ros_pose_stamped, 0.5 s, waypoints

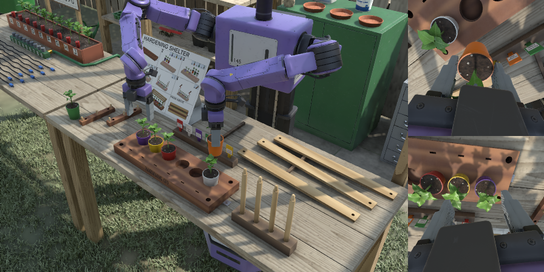R 509 -253 190, 0 1 -100, 11 -99 -1, 78. L 468 43 171, 0 1 -100, -82 -57 0, 56. Base. Camera 1463 633 1008, -68 -44 -58, -54 84 -1
right_pose: {position: {x: 0.5092, y: -0.2528, z: 0.1897}, orientation: {x: -0.998, y: -0.057, z: 0.000, w: 0.005}}
right_gripper: {position: 0.0781}
left_pose: {position: {x: 0.4679, y: 0.0426, z: 0.1713}, orientation: {x: -0.885, y: 0.465, z: 0.004, w: 0.003}}
left_gripper: {position: 0.0563}
base: {forward: 0.0000, left: 0.0000, turn_left: 0.000}

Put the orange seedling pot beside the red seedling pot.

right_pose: {position: {x: 0.4919, y: -0.4184, z: 0.1853}, orientation: {x: -0.996, y: -0.091, z: 0.002, w: 0.002}}
left_pose: {position: {x: 0.5142, y: -0.0639, z: 0.1327}, orientation: {x: -0.805, y: 0.593, z: 0.001, w: 0.001}}
left_gripper: {position: 0.0545}
